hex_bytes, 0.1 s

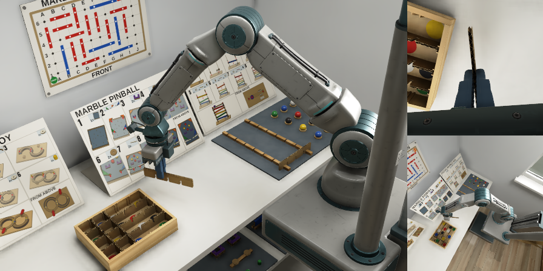R -178 873 1075, 0 100 -1, 41 1 91, 3. Base. Camera 1741, -3 57 82, 100 6 0

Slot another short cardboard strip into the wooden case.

8446CA8098037F08D8FFB800800800
